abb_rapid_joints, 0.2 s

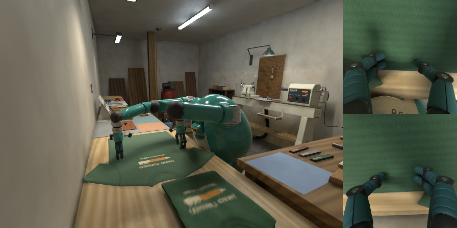R joints 118 21 -89 30 -77 84 123, 669 -42 17, 1 1 -100, 0 100 1, 60, tips 0 -40 145, 12 37 146, -12 37 146. L joints 124 29 -86 128 -89 77 35, 263 -39 17, 1 0 -100, 0 -100 0, 60, tips 0 39 145, 12 -38 146, -12 -38 146. Torso joints 387. Base. Camera 712 940 474, -36 -91 -21, -93 37 0
T_ROB_R: MoveAbsJ [117.8,21.1,-89.0,30.0,-76.5,84.0,123.2], vmax, fine, tool0;
T_ROB_R: g_MoveTo 60.1;
T_ROB_R: Set_thumb [0.0,-39.9,145.4];
T_ROB_R: Set_index [11.5,37.3,146.2];
T_ROB_R: Set_middle [-11.5,37.3,146.3];
T_ROB_L: MoveAbsJ [123.5,29.0,-85.9,128.1,-89.0,76.6,35.1], vmax, fine, tool0;
T_ROB_L: g_MoveTo 60.2;
T_ROB_L: Set_thumb [0.0,39.1,145.1];
T_ROB_L: Set_index [11.5,-38.1,145.9];
T_ROB_L: Set_middle [-11.5,-38.1,146.0];
Set_torso [386.9];
Set_base [0.0,0.0,0.0];

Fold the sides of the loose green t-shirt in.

T_ROB_R: MoveAbsJ [117.5,19.9,-89.4,28.2,-76.8,84.2,123.1], vmax, fine, tool0;
T_ROB_R: g_MoveTo 60.3;
T_ROB_R: Set_thumb [0.0,-39.3,145.4];
T_ROB_R: Set_index [11.5,38.0,146.6];
T_ROB_R: Set_middle [-11.5,38.0,146.6];
T_ROB_L: MoveAbsJ [123.1,29.0,-86.3,128.1,-89.7,76.2,35.1], vmax, fine, tool0;
T_ROB_L: g_MoveTo 60.6;
T_ROB_L: Set_thumb [0.0,39.5,145.2];
T_ROB_L: Set_index [11.5,-38.3,146.4];
T_ROB_L: Set_middle [-11.5,-38.3,146.4];
Set_torso [386.1];
